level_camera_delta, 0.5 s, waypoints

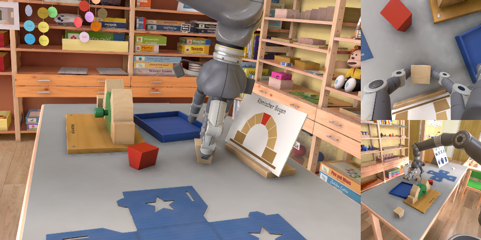R 72 261 757, -15 99 0, 1 0 100, 46, tips 0 -36 176, 30 124 157, 0 33 178, -30 122 160. Base. Camera 1041, 2 28 96, 100 -7 0

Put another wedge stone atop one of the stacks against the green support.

R497490501500500500478t500521494i500493506m500467488r500495504 B500500500
